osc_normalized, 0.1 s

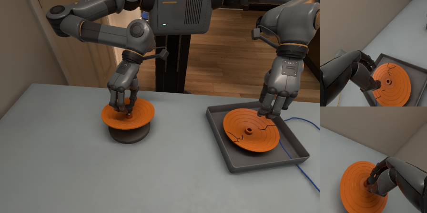R 559 -237 84, 21 -3 -98, 77 -61 18, 25, tips 17 25 124, 25 68 124, 6 65 123, -14 43 56. L 641 151 138, 1 0 -100, -93 37 -1, 40, tips 17 -18 124, 26 -75 124, 6 -75 124, -13 -41 67. Base. Camera 976 -170 517, -68 6 -73, 9 100 0

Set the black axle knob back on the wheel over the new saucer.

[0.003, -0.001, -0.002, -0.061, 0.010, 0.280, 0.39, 0.002, -0.010, 0.001, 0.000, 0.010, 0.000, 0.000, 0.012, 0.000, 0.000, 0.000, 0.000, 0.000, 0.000, 0.000, 0.000, 0.000, 0.000, 0.16, 0.000, 0.000, 0.000, 0.000, 0.000, 0.000, 0.000, 0.000, 0.000, 0.000, 0.000, 0.000, 0.000, 0.000, 0.000]
